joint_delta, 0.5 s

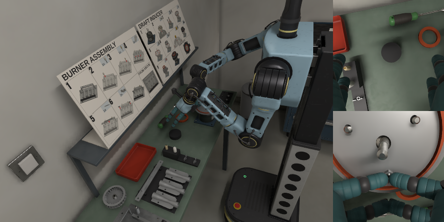R joints 56 20 -77 95 54 -92 -13, 439 -30 85, 8 -1 -100, 13 99 0, 0, tips 19 -8 109, 19 9 109, -19 5 107, -19 -5 107. L joints 1 -6 -3 134 0 -107 78, 447 186 185, 48 -12 -87, -25 -97 0, 112, tips 19 66 131, 19 -66 131, -19 -66 131, -19 66 132. Torso joints 782. Base. Camera 49 920 876, 42 -66 -62, -89 -44 -13

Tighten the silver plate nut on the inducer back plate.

R448490560501457437848499t500511491i500484486m500488489r500512489 L500500500499500500500500t500500500i500500500m500500500r500500500
